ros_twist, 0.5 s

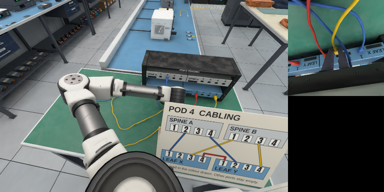R 665 -242 55, 60 -22 -77, 34 94 0, 13. Base. Head -10 50. Camera 246 -14 597, 63 -11 -77, -18 -98 0

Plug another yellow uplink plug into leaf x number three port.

twist: {linear: {x: 0.020, y: -0.007, z: -0.001}, angular: {x: 0.00, y: 0.00, z: 0.00}}
gripper: {position: 0.000}
cmd_vel: {linear: {x: 0.000, y: 0.000}, angular: {z: 0.000}}
head: {pan: 0.00, tilt: 0.00}
